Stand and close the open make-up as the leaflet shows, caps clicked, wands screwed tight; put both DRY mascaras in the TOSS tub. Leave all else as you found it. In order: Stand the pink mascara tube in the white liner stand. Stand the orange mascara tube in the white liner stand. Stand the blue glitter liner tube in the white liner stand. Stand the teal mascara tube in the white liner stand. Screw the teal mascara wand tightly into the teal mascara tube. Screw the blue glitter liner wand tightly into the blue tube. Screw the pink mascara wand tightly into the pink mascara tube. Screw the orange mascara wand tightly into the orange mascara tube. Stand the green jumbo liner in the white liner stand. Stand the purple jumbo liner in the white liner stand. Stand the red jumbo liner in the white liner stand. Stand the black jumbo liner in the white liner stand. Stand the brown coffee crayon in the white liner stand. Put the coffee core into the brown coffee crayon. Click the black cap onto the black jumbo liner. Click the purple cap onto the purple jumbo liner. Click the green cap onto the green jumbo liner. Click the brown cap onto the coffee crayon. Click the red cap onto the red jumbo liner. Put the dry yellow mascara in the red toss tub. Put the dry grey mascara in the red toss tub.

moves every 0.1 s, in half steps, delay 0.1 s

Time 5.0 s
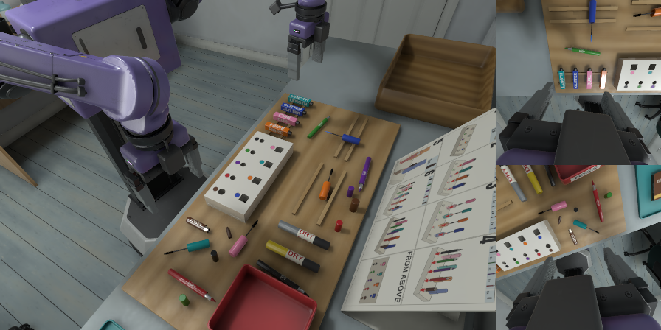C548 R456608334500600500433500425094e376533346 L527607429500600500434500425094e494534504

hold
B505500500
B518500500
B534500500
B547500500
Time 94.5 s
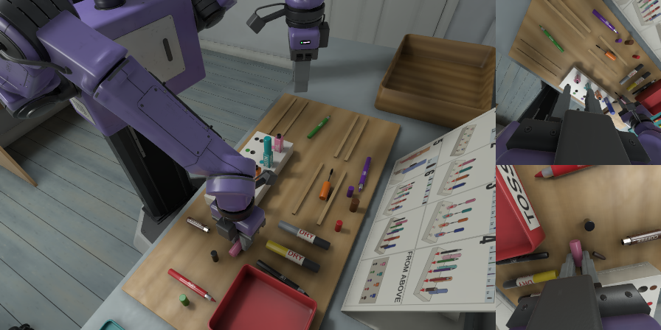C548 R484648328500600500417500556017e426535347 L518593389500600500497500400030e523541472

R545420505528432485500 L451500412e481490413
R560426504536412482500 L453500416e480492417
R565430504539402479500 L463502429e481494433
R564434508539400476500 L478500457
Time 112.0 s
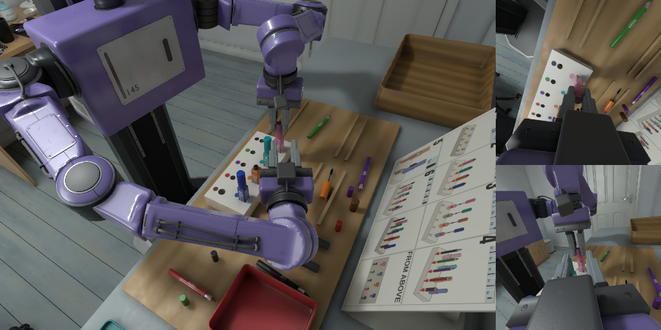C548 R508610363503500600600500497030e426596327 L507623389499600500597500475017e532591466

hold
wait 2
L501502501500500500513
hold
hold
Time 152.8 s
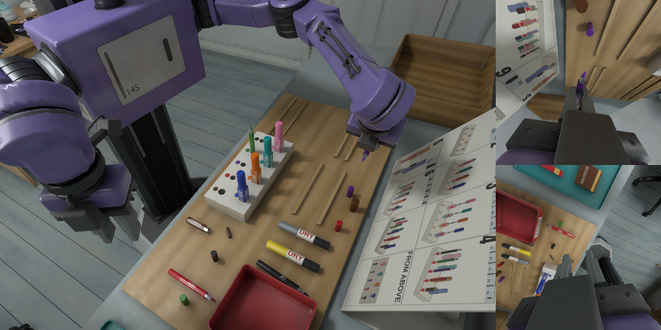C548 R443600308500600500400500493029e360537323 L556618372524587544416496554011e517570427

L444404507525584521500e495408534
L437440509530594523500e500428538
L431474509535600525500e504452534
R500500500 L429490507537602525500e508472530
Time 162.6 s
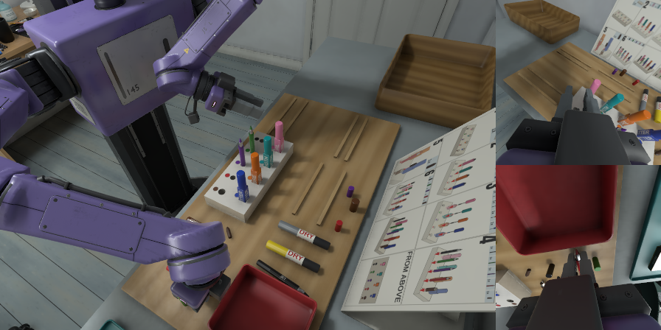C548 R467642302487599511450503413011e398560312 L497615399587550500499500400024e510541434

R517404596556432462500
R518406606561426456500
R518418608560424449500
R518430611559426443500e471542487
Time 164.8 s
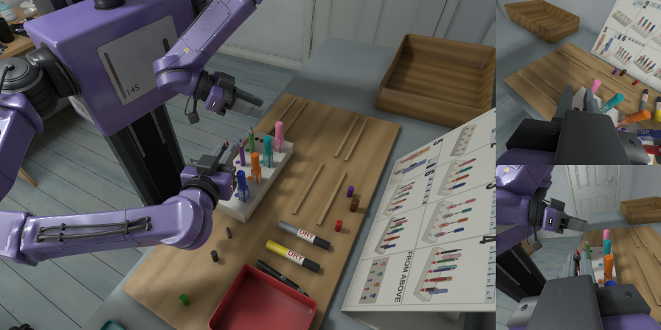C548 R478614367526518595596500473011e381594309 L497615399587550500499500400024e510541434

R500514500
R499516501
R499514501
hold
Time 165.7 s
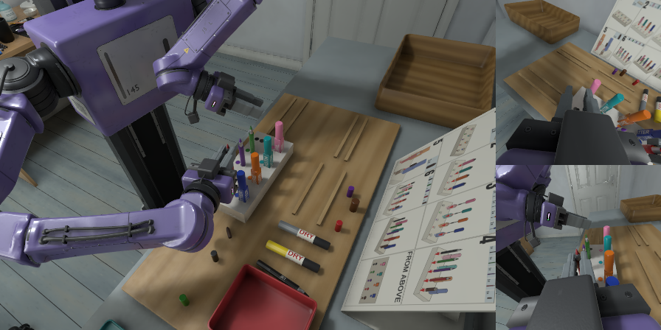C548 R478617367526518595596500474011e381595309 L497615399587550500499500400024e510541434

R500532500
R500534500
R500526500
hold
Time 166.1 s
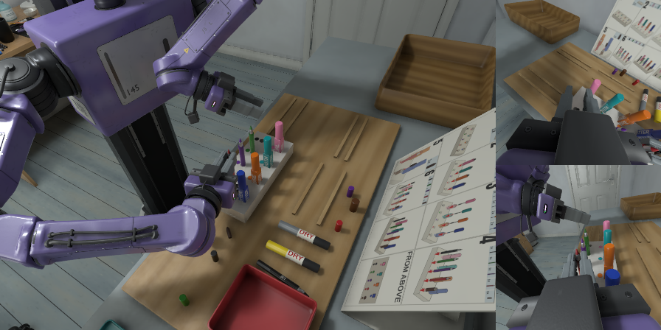C548 R478622367526518595596500474011e382596309 L497615399587550500499500400024e510541434

hold
hold
R500500500499500499513
hold
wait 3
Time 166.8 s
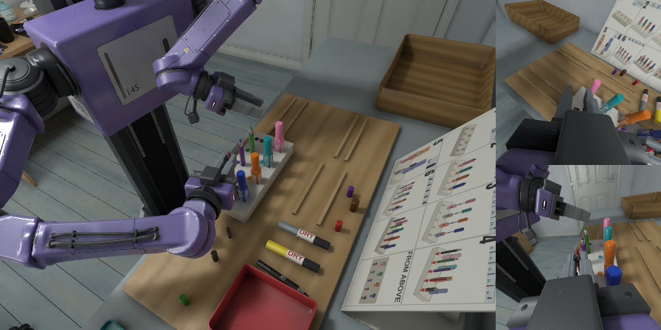C548 R478623367526518595596500474011e382597309 L497615399587550500499500400024e510541434

hold
hold
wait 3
R494478483501500501500 L500494494482486505500
R488456469499502507500 L498488490461472509500
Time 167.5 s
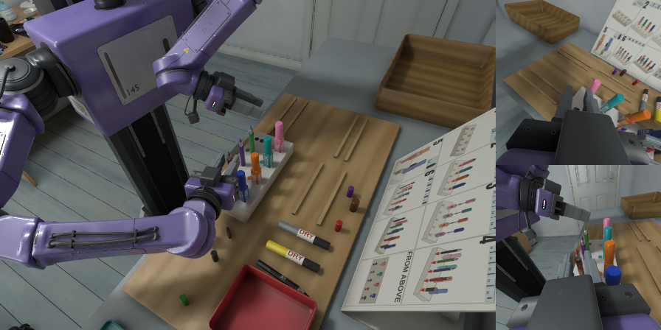C548 R478623367526518595596499474024e382597309 L497615399587550500499500400024e510541434

R477438467487510531500 L497480483437454514500
R467434477473518560500e462420488 L495476479423444518500
R464438485465526583500 L497472475414436518500
R467448485460530592500 L495470473410434519500
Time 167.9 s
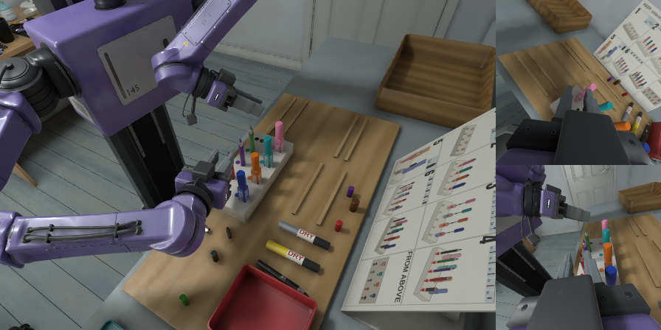C548 R474614362527531591593516467024e376585307 L496612397582557502525467409024e509536438

R482468472458538593500 L496470472410430519500
R497484456456544590500 L496470472413428519500e492472534
R510498443454552586500 L496470472416426519500
R517506436452558579500 L496470472418424519500
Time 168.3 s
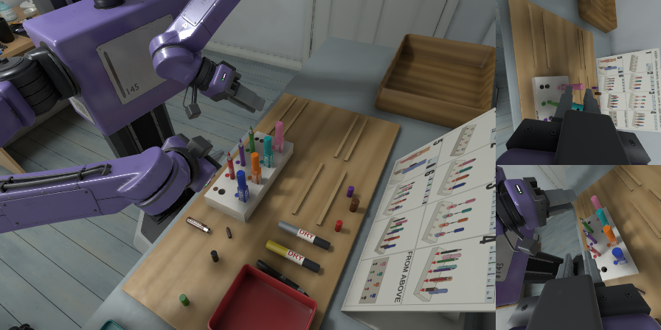C548 R471609358521560577571545446024e376573307 L496608393576565503556437446024e507532442

R519510430450566573500 L495470473421420519500
R522514427447570568500e556416525 L494470472423418520500
R525522424444574559500e562422531 L494470472424416519500
R530534419442576552500e570430536 L495470470427414519500
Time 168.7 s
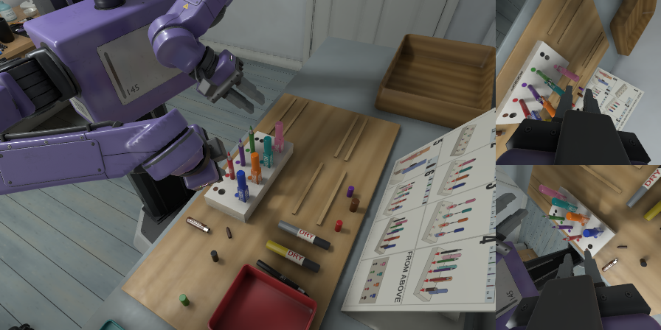C548 R475610346510588547519545413024e387556311 L495602388566575503574434515024e503525448

R543556408442576541500e582444539 L496470472430410519500
R555574401443576531500e594464540 L496470472433408519500
R564590398447570524500e604486541 L495470473437406517500
R564594401448566520500e610504544 L494470472441406518500
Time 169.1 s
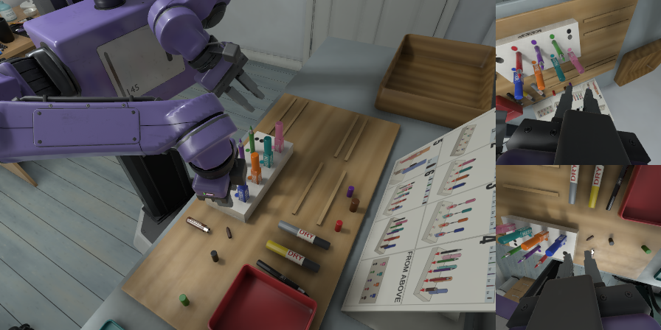C548 R481618333502598518476518404024e397549316 L494598383558582503560455566024e500522450

R556584415456554514500 L494470472443404520500
R544566434465542511500 L494470472444402518500e468478511
R526542461479524505500 L494468472447400518500
R514522483 L494468472450398518500
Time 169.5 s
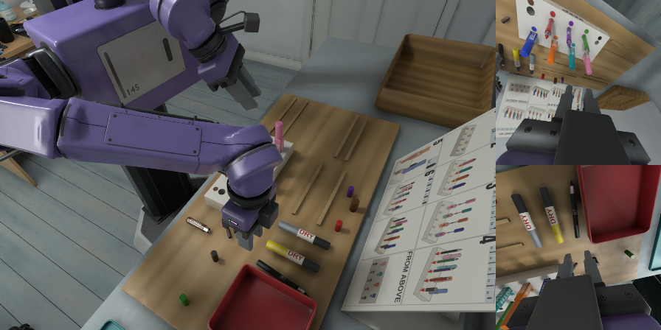C548 R490631319493600493446490417024e414550323 L494593379547588503517488598024e494517452

L494468472455396518500
L492468473458396518500e456484497
R500502500500500500500 L494468472461394518500e474492492
L494468472464394518500e483496492
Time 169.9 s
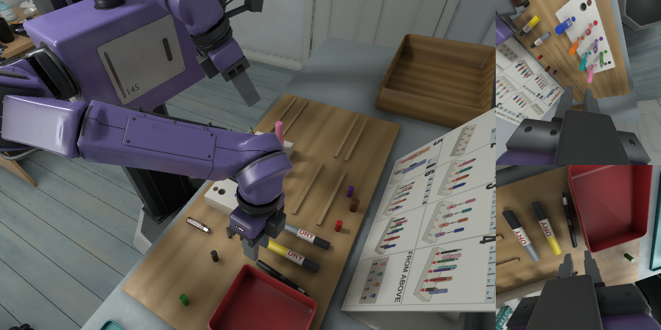C548 R492634316492599489442486420024e417552324 L493588374537593503459513590024e487514452

L494468472466392518500e478496488
L494468472469390518500e471494487
L494468472474390519500e481500485
L494466472476390519500e481500482
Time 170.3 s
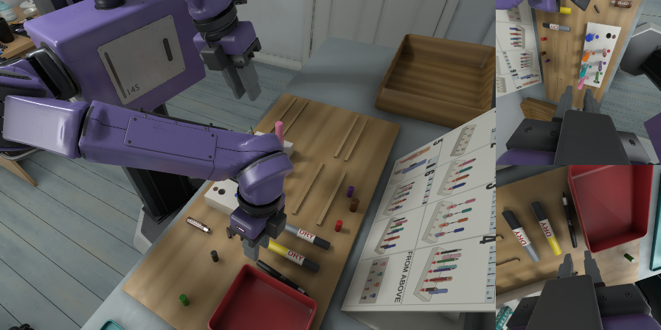C548 R492634316492599489442486420024e417552325 L492583370525597503414521546024e483513450

L495468473481388517500e477502478
L495468473485388519500
L492468473488388519500
L491468472488390519500
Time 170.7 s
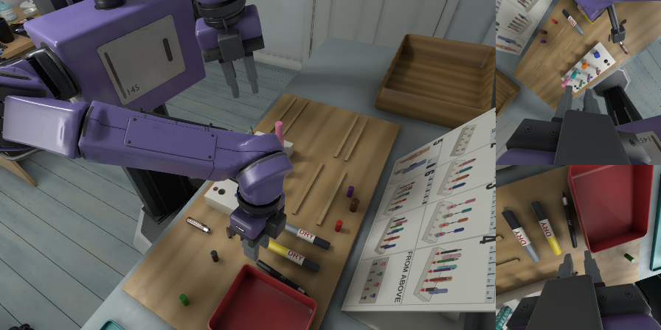C548 R492634316492599489442486420024e417552325 L491578365513599503402513483024e479513447

L494472475490404516500
L495476479492424512500
L498486487495452509500
hold
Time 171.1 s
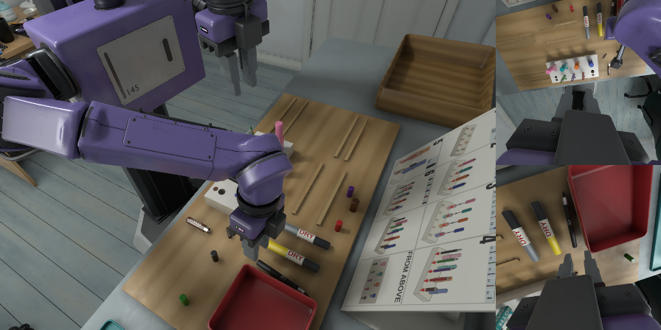C548 R492634316492599489442486420024e417552325 L490573361502600501426502433024e474513443

hold
hold
hold
R499520501500500500492
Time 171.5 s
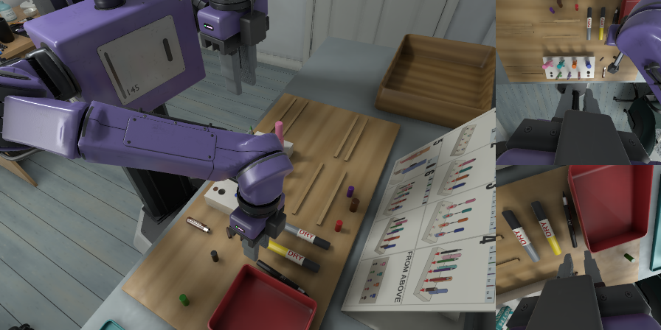C548 R492634316492599489442486420024e417552325 L490572360500600500433500425024e474514442

R499540501
R499556501500498500500
R500558500
R500556500
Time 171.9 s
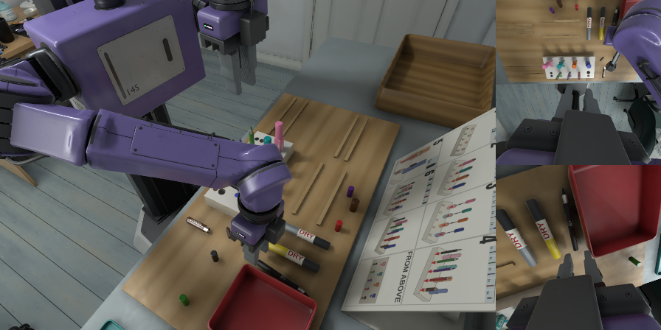C548 R492641316492599489442486420016e419555324 L490572360500600500433500426024e474514442

R500550500
R500534500
hold
hold
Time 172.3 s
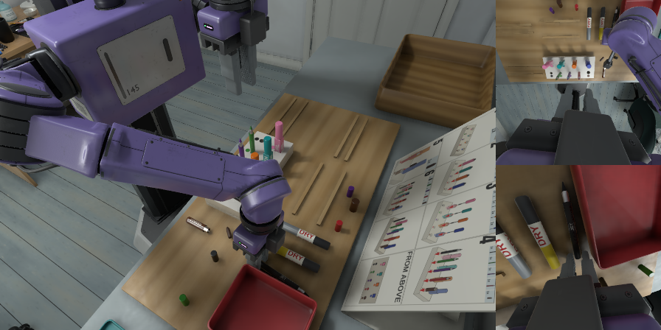C548 R492648316492599489442486419016e420558324 L490572360500600500433500426024e474514442

hold
R499500501
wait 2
R500500500500500500484
hold
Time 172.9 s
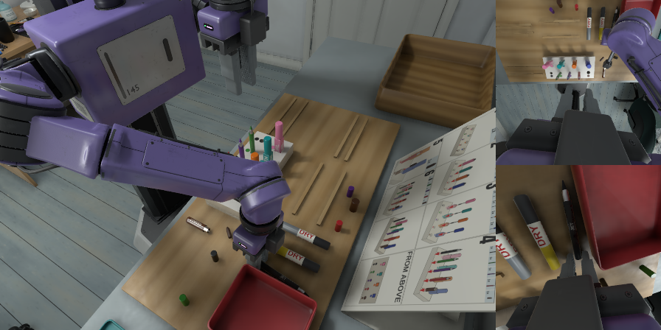C548 R492648316492599489442486419016e420558324 L490572360500600500433500426024e474514442

hold
hold
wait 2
R502466504503496497500e483490492
R500434511508488491500
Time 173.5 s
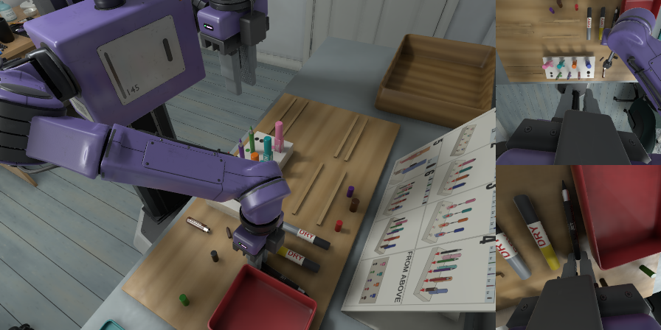C548 R492647317492599489443487419011e420557324 L490572360500600500433500426024e474514442

R502404532525468474500
R500392558540448458500
R502390576549432442500e368514435 L497498500
R501394583553426432500
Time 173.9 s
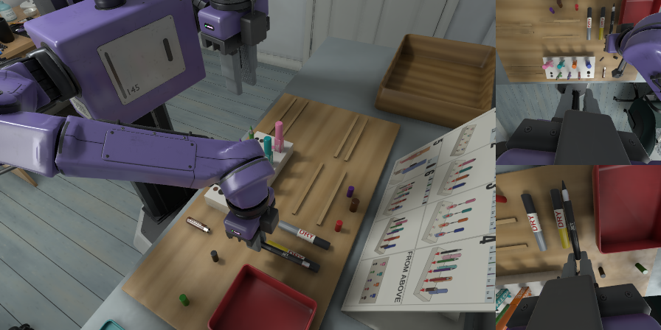C548 R492633322508600503458506409011e410554319 L490572360500600500433500426024e474514442

R499408585549426425500
R501422583545428418500
R501432583539434410500
R499438582533440404500
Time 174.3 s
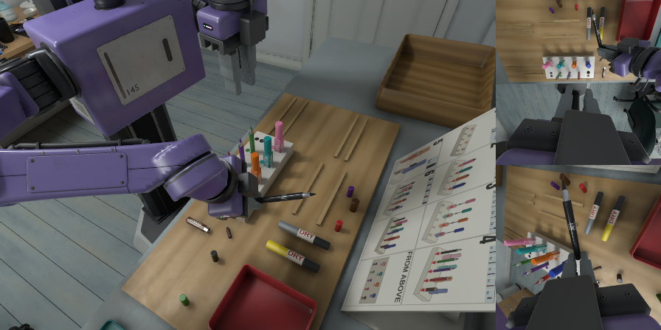C548 R492619336538584539508539408011e390561310 L489572360500600500433500426024e474513442

R496448579529448397500e416614487 Le501500499
R495460578524456393500
R495476575521466388500
R493488571518474388500
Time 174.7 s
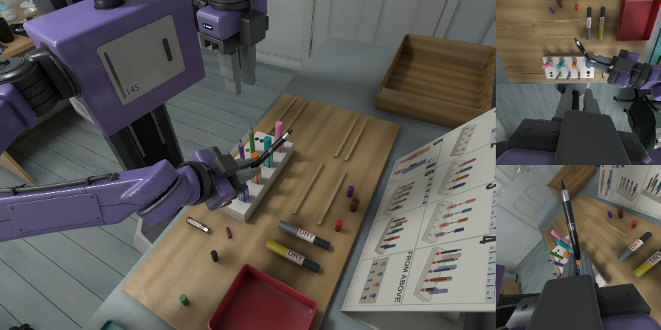C548 R492610350560547565556534424011e376578307 L489572360500600500433500426024e474513442

R492498558514484401500
R490502546512490420500
R494502527509494447500
hold
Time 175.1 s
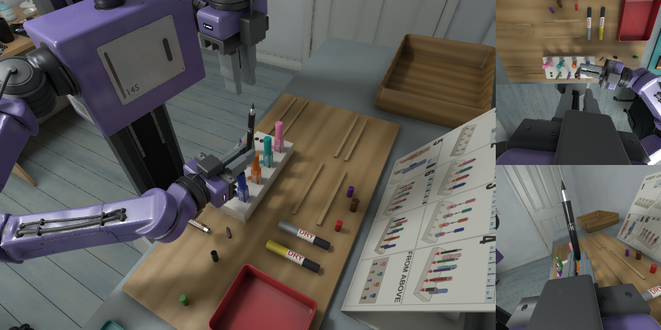C548 R490610359567507574574505433011e370598310 L489572360500600500433500426024e474513442

hold
hold
hold
hold
L501528501
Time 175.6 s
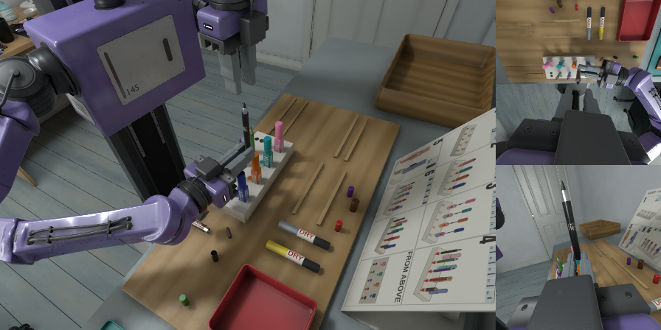C548 R490610360566500575575500434011e370603312 L489572360500600500433500426024e474513442

L501554501
L501574501499500501500
L500578500
L500574500
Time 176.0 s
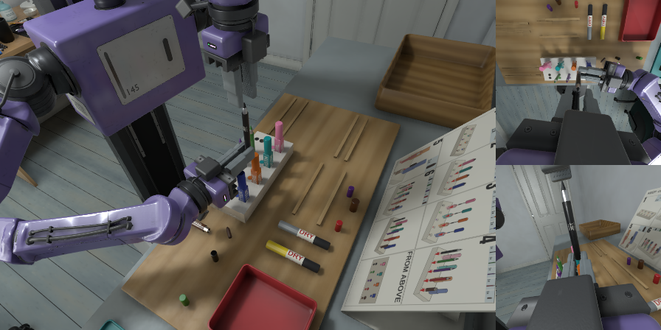C548 R490610360566500575575500434011e370603312 L490582360499600500433499426024e475514442

L500566500
L500546500
hold
hold
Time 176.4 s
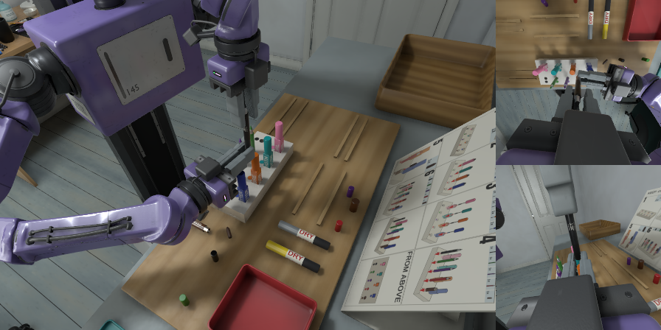C548 R490610360566500575575500434011e370603312 L490590360499600500433499426024e475515440

hold
hold
L500498500500500500476
hold
hold
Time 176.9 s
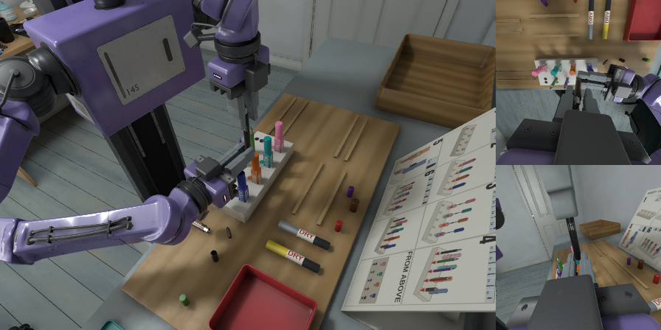C548 R490610360566500575575500434011e370603312 L490591360499600499433499426012e475515440

hold
hold
hold
R501500501500500500513
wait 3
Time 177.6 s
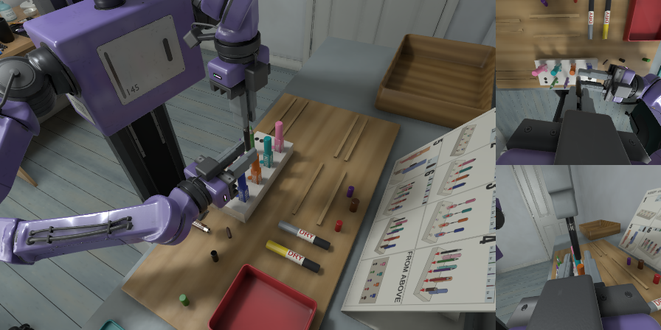C548 R490610360566500575575500434024e370603312 L490591360499600500433499426011e475515440

R488500489
R472500471
R456498456484496499500 L502486510500498500500
R448496453459488497500e464460494 L503462525500496500500
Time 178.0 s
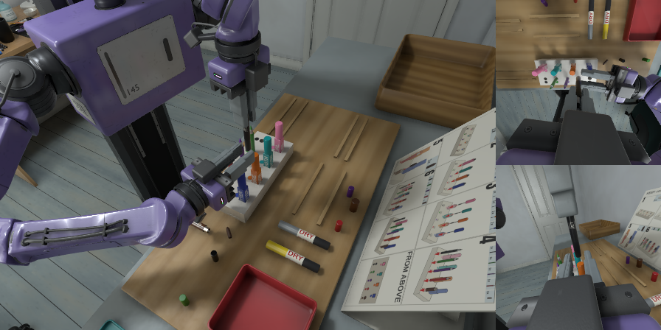C548 R487610357566501575575499434024e367602312 L490590360499600499433499425011e475515440

R451494459433480495500 L510446556500492500500e512476563
R457492470414474495500 L516446593501486499500e534474598
R464498477404468494500 L523478618501482499500e562482620
R468508478401460494500 L526526627503480500500e588500622
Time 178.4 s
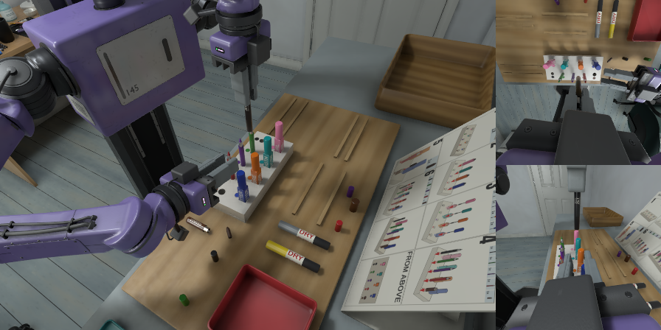C548 R480609351559526577581475447024e364595310 L491583369500600499437499422011e476512449

R468522475402452495500 L523576618501482501500e606522606
R467536471405446498500 L518614600503486500500e618544582
R465544470411438501500 L513634579503488500500e609552554
R462548470415432505500 L510644565500490500500e583546523
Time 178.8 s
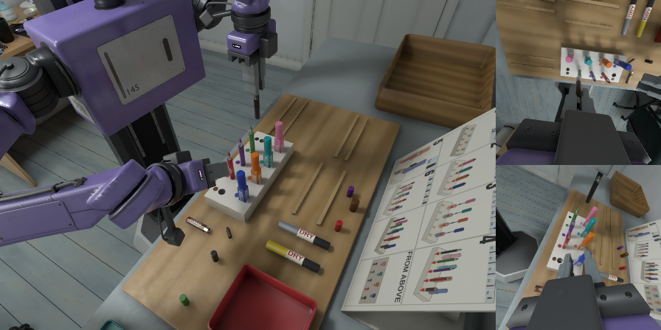C548 R474613348541564566588454490024e368587308 L495595388500600500445500416011e492513467

R461554468421426510500 L507634551500492500500e552532503
R460564470427420516500 L504612540e530522492
R460578467434416520500 L502578527e517514491
R460588467438414524500 L500544514
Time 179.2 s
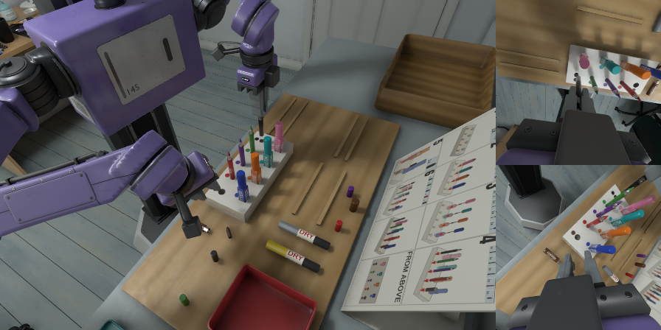C548 R468622343514589543583466545024e376584307 L496616396500600500449500414011e503520469

R464586468445420525500
R471574475455432524500
R480552484468452516500 L500500500500498500500
R488528489482472510500
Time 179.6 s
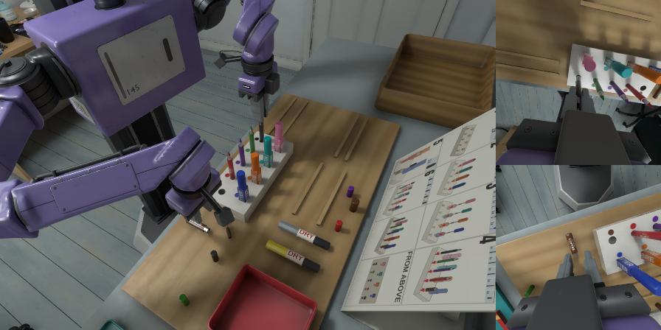C548 R462635338489598516557494582024e387583308 L496620398500600500449500414011e504521468

hold
hold
hold
R500500503
hold
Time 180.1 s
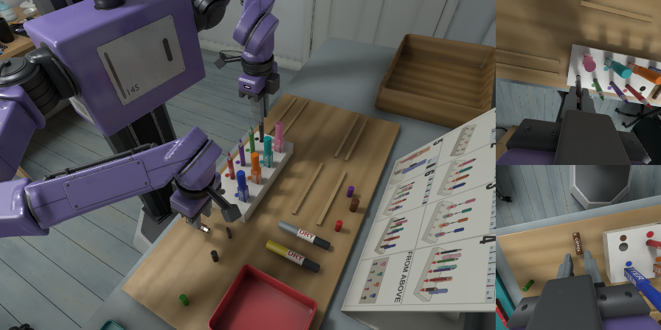C548 R461638337485598509551500586024e389583308 L496620398500600500450500414011e504521468

hold
hold
R500500503
hold
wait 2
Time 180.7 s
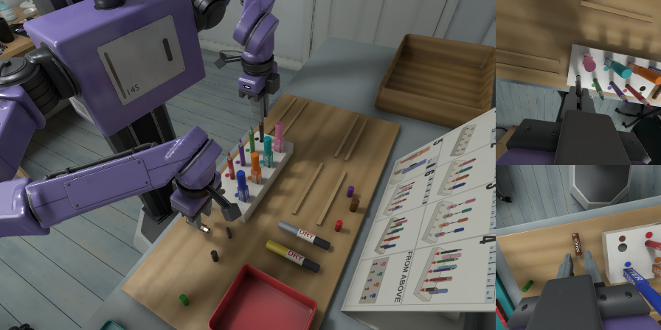C548 R462638337485598509551500586024e390583308 L496620398500600500450500414011e504521468

L500504500
L501508501
L501512501
L501516501
L500512500
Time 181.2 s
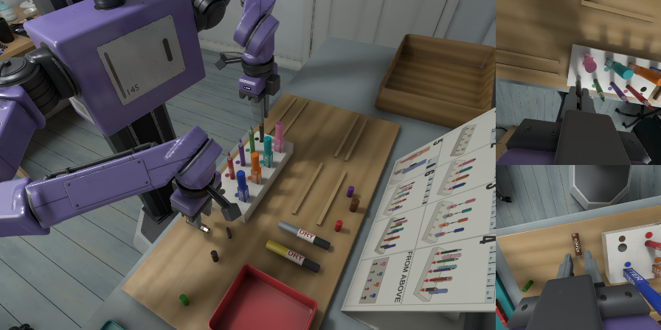C548 R462638337485598509551500586024e390583308 L496621398500600500450500414011e504521468

hold
L500502500
hold
hold
L500512500
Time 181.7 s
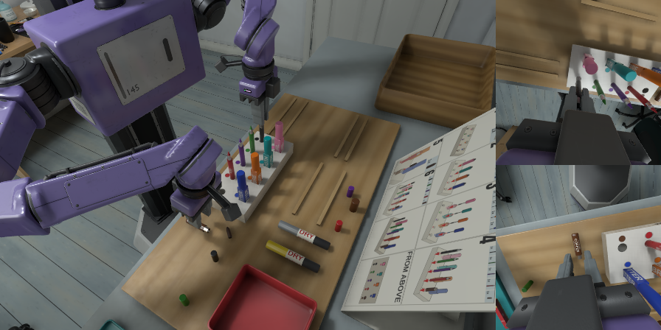C548 R462638337485598509551500586024e390583308 L496623398500600500450500414011e504521467

L500524500
L500534500
L500532500
L499524501
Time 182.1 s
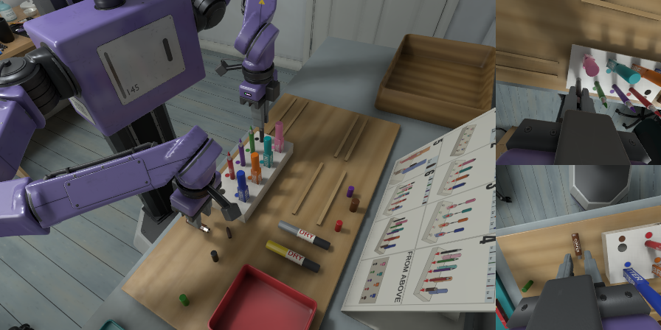C548 R462638337485598509551500586024e390583308 L496626398500600500450500414011e505522464

hold
hold
hold
L500502500
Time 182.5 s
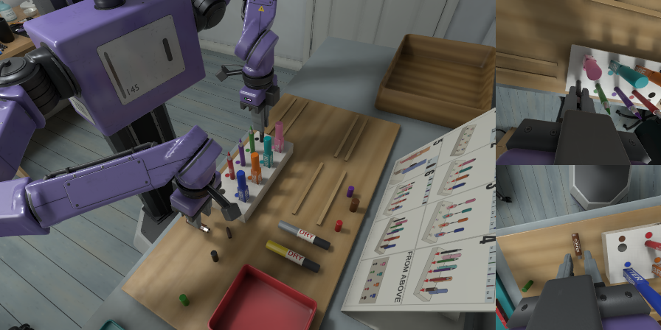C548 R461637337485598509551500586024e390583308 L496628398500600500450500414011e505522463

hold
L500502500500500500513
R500500500
hold
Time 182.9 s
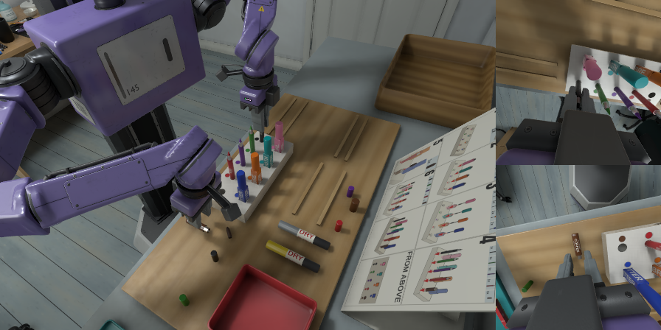C548 R461638337485598509551500586024e390583308 L496628398500600500450500414024e505522463

hold
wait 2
R500500500499500499504 L500472500e503500520
L500446500e498494534
L500428500
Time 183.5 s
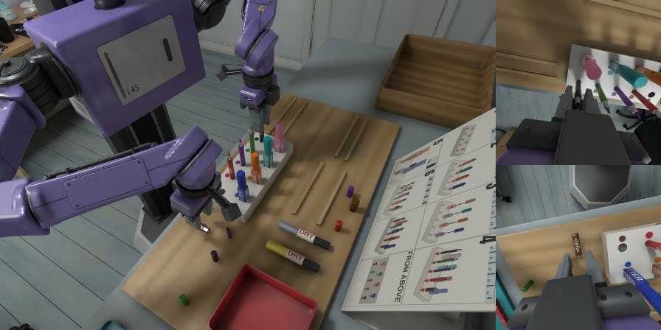C548 R462638337485598509551500586028e389583308 L496627398500600500450500414024e505522464

R500500500500500500500 L499428501
R500500500 L500448500
hold
hold
